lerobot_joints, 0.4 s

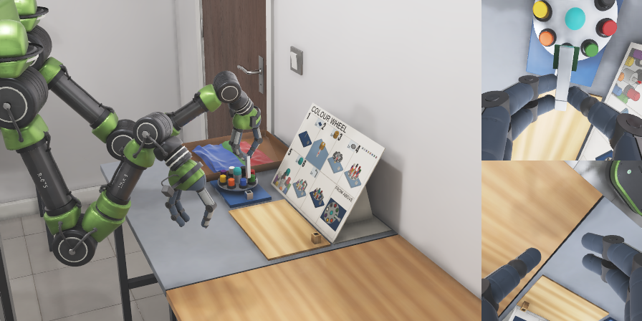R joints 12 8 142 -17 -108 -162, 446 -324 212, 9 1 -100, -77 64 -7, 40, tips 0 -29 145, 12 27 146, -12 28 147. L joints -9 35 88 -15 -88 -159, 686 153 155, -5 -1 -100, 96 29 -5, 7, tips 0 12 145, 12 -12 146, -12 -12 146. Torso joints 577. Base. Camera 253 -1704 972, 20 89 -40, 97 -23 -2
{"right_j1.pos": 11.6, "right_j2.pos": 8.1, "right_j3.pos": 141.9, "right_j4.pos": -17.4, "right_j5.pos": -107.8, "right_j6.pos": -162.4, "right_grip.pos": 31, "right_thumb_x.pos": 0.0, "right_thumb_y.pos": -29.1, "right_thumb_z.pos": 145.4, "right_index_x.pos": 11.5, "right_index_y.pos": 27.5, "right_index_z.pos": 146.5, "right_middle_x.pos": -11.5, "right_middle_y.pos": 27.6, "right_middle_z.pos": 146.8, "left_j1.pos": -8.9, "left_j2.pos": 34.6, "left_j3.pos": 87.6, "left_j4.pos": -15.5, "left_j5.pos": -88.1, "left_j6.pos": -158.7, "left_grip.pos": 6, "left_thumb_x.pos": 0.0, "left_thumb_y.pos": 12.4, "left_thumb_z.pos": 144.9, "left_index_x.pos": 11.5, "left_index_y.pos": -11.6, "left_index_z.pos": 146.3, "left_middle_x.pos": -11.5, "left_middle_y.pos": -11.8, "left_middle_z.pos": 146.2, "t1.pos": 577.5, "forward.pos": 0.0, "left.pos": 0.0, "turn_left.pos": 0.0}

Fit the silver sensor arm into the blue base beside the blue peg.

{"right_j1.pos": 11.6, "right_j2.pos": 8.1, "right_j3.pos": 141.9, "right_j4.pos": -17.4, "right_j5.pos": -107.8, "right_j6.pos": -162.4, "right_grip.pos": 31, "right_thumb_x.pos": 0.0, "right_thumb_y.pos": -28.8, "right_thumb_z.pos": 145.4, "right_index_x.pos": 11.5, "right_index_y.pos": 26.9, "right_index_z.pos": 146.4, "right_middle_x.pos": -11.5, "right_middle_y.pos": 27.1, "right_middle_z.pos": 146.7, "left_j1.pos": -9.5, "left_j2.pos": 34.0, "left_j3.pos": 87.3, "left_j4.pos": -13.1, "left_j5.pos": -86.0, "left_j6.pos": -162.3, "left_grip.pos": 0, "left_thumb_x.pos": 0.0, "left_thumb_y.pos": 0.7, "left_thumb_z.pos": 139.9, "left_index_x.pos": 11.5, "left_index_y.pos": -2.3, "left_index_z.pos": 142.9, "left_middle_x.pos": -11.5, "left_middle_y.pos": -3.3, "left_middle_z.pos": 142.8, "t1.pos": 577.5, "forward.pos": 0.0, "left.pos": -0.2, "turn_left.pos": 0.0}
